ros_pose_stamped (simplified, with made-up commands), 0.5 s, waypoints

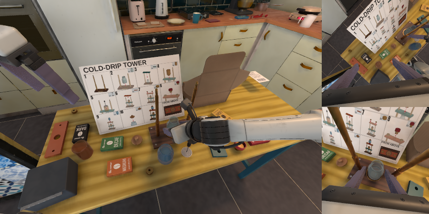R 478 0 60, 54 35 -77, 55 -83 0, 72. L 384 339 295, 20 -6 -98, -26 -96 0, 128. Base. Head 8 46. Camera 150 11 522, 69 10 -72, 14 -99 0
right_pose: {position: {x: 0.4784, y: 0.0002, z: 0.0604}, orientation: {x: -0.900, y: -0.271, z: -0.328, w: 0.098}}
right_gripper: {position: 0.0715}
left_pose: {position: {x: 0.3843, y: 0.3394, z: 0.2946}, orientation: {x: 0.986, y: -0.132, z: 0.103, w: 0.014}}
left_gripper: {position: 0.1280}
base: {forward: 0.0000, left: 0.0000, turn_left: 0.000}
head: {pan: 0.139, tilt: 0.803}

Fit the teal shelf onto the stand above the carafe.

right_pose: {position: {x: 0.4492, y: -0.0414, z: 0.1102}, orientation: {x: -0.917, y: -0.256, z: -0.296, w: 0.078}}
left_pose: {position: {x: 0.3843, y: 0.3395, z: 0.2947}, orientation: {x: 0.986, y: -0.132, z: 0.104, w: 0.014}}
head: {pan: 0.137, tilt: 0.803}
